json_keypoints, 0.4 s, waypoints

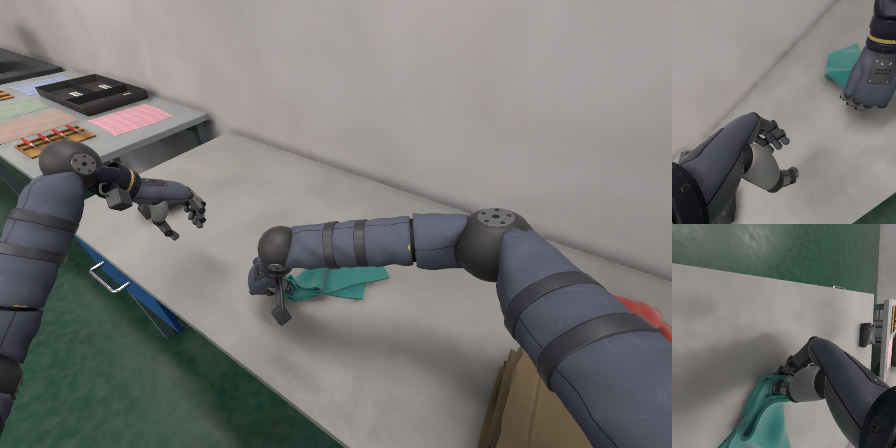R 531 119 832, 41 -34 -85, 3 93 -36, 2, tips 16 35 126, 21 52 126, 4 51 126, -13 47 122, -28 49 109. L 595 322 963, 1 0 -100, -74 67 0, 37, tips 15 -21 124, 21 -73 125, 4 -73 125, -13 -73 121, -28 -75 109. Base. Head 0 42. Camera 134 0 1389, 74 0 -67, 0 -100 0
{"right": {"points": [481.7, 160.6, 933.5, 530.3, 109.3, 835.9, 530.9, 129.5, 828.0], "thumb": [15.6, 35.0, 126.4], "index": [21.2, 52.2, 126.1], "middle": [4.1, 51.0, 126.1], "ring": [-12.7, 47.2, 121.9], "little": [-27.6, 49.2, 109.2]}, "left": {"points": [594.5, 322.6, 1083.3, 574.0, 341.4, 963.1, 616.2, 303.6, 963.4], "thumb": [15.1, -21.1, 124.4], "index": [21.0, -72.7, 125.2], "middle": [3.9, -72.8, 125.1], "ring": [-12.6, -72.6, 121.3], "little": [-28.0, -74.6, 109.3]}, "base": [0.0, 0.0, 0.000], "head": [0.000, 0.731]}

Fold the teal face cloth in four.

{"right": {"points": [478.8, 163.0, 929.5, 527.5, 112.5, 831.7, 528.1, 131.1, 824.4], "thumb": [16.3, 58.3, 118.2], "index": [19.7, 41.9, 122.4], "middle": [4.6, 45.3, 123.9], "ring": [-12.6, 47.0, 121.8], "little": [-27.5, 49.2, 109.2]}, "left": {"points": [594.4, 322.4, 1083.4, 574.0, 341.2, 963.3, 616.1, 303.4, 963.5], "thumb": [15.1, -20.4, 124.6], "index": [21.1, -73.4, 125.1], "middle": [3.7, -73.1, 125.6], "little": [-27.9, -74.2, 109.1]}}
